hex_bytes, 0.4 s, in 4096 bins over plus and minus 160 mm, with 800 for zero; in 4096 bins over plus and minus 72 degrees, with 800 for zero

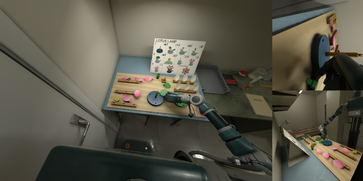R 258 650 346, -2 76 64, -100 1 -4, 18, tips 15 24 124, 15 70 126, 7 44 74, -10 40 66, -21 39 59. Base. Head 7 58. Camera 684, 0 85 53, 100 0 0

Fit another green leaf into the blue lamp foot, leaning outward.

8077FE813800800800DE87FF8338007FD7AA7EB800800800800800800800800800800800800800800
